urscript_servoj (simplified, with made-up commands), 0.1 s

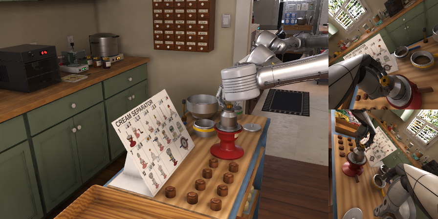R joints 48 69 -50 140 57 -66 42, 524 -190 267, 0 0 -100, 77 64 0, 83, tips 10 1 134, 26 100 135, 7 101 136, -11 43 71. L joints 70 43 -77 136 43 -108 119, 534 63 245, 0 0 -100, -95 -31 0, 31, tips 15 -27 134, 26 -74 136, 7 -74 136, -11 -43 71. Torso joints 817. Base. Camera 267 1254 679, 41 -84 -35, -90 -43 -2
right: servoj([0.8364, 1.2096, -0.8785, 2.4501, 0.9869, -1.1531, 0.7321])
right: rq_move(50)
right: set_thumb([0.010, 0.001, 0.134])
right: set_index([0.026, 0.100, 0.135])
right: set_middle([0.007, 0.101, 0.136])
right: set_ring([-0.011, 0.043, 0.071])
left: servoj([1.2228, 0.7495, -1.3475, 2.3680, 0.7507, -1.8874, 2.0771])
left: rq_move(178)
left: set_thumb([0.015, -0.027, 0.134])
left: set_index([0.026, -0.074, 0.136])
left: set_middle([0.007, -0.074, 0.136])
left: set_ring([-0.011, -0.043, 0.071])
set_torso([0.817])
set_base([0.000, 0.000, 0.0000])

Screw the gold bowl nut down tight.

right: servoj([0.8355, 1.2106, -0.8780, 2.4494, 0.9877, -1.1509, 0.7306])
right: set_thumb([0.010, 0.000, 0.134])
left: servoj([1.2260, 0.7455, -1.3507, 2.3668, 0.7502, -1.8931, 2.0778])
left: rq_move(179)
left: set_index([0.026, -0.073, 0.136])
left: set_middle([0.007, -0.074, 0.135])
set_base([0.000, 0.000, -0.0001])
